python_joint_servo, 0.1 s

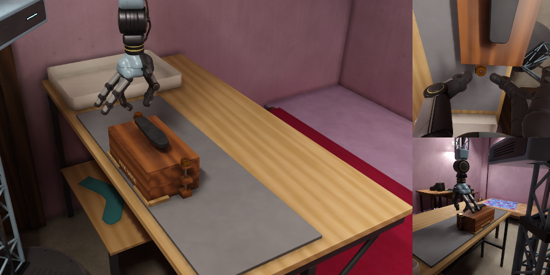R joints -43 53 2 126 -63 2 -115, 394 335 179, 0 -1 -100, -74 -68 0, 38, tips 0 -32 176, 30 124 157, 0 29 178, -30 124 157. Torso joints 790. Camera 889 -1025 891, -16 85 -51, 98 20 2
arm.servo_j([-0.756, 0.924, 0.036, 2.205, -1.105, 0.037, -2.000])
arm.gripper.move(0.038)
arm.move_thumb(0.000, -0.032, 0.176)
arm.move_index(0.030, 0.124, 0.157)
arm.move_middle(0.000, 0.029, 0.178)
arm.move_ring(-0.030, 0.124, 0.157)
torso.move(0.790)

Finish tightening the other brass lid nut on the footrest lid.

arm.servo_j([-0.742, 0.931, 0.053, 2.197, -1.105, 0.053, -2.004])
arm.gripper.move(0.037)
arm.move_thumb(0.000, -0.031, 0.176)
arm.move_middle(0.000, 0.028, 0.178)
